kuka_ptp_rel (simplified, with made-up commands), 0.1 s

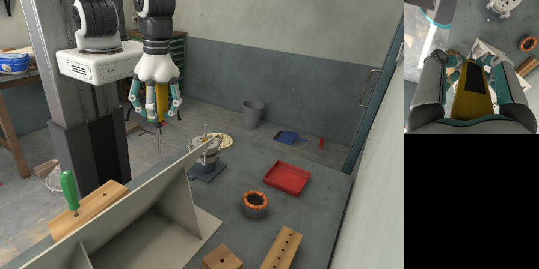R joints 19 10 128 -1 43 12, 437 -130 1128, -1 -1 -100, 87 -50 -1, 41, tips 0 -32 146, 25 -8 145, 15 20 144, -16 23 146, -31 -10 145. Torso joints 844. Base. Camera 852 -571 1408, -46 73 -50, 83 55 4

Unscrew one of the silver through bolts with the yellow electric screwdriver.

PTP_REL {A1 -3.06, A2 0.31, A3 -0.70, A4 0.04, A5 0.33, A6 3.05}
GRIP(26.1)
